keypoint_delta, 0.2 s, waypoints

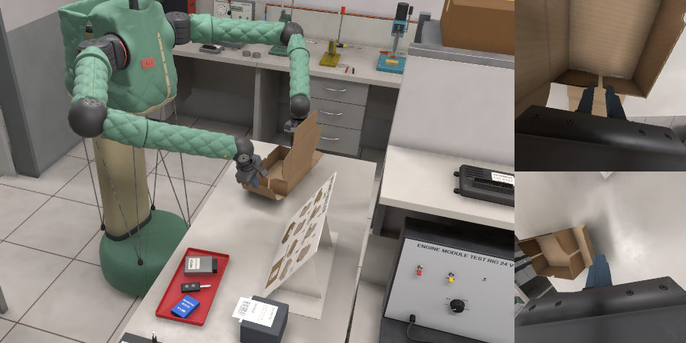R 37 1051 1519, 26 91 33, -46 41 -79, 0. L 217 1099 1870, 1 100 0, -85 1 53, 21. Base. Camera 1180, 2 55 84, 100 -4 0

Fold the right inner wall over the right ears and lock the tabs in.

R503515506500501498500500498 L500511501493499504502499499 B500500500
